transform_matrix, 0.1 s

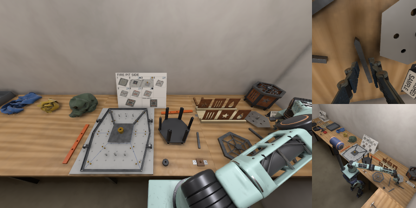R 398 -706 894, 6 -40 -91, 99 16 0, 26. Base. Camera 3 135 1512, 73 0 -69, 0 -100 0
matrix: -0.148 0.987 0.064 0.398 0.903 0.161 -0.399 -0.706 -0.404 -0.001 -0.915 0.894; gripper: 0.026
base: 0.000 0.000 0.000

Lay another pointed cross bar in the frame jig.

matrix: -0.148 0.987 0.065 0.399 0.898 0.161 -0.408 -0.706 -0.414 -0.002 -0.910 0.879
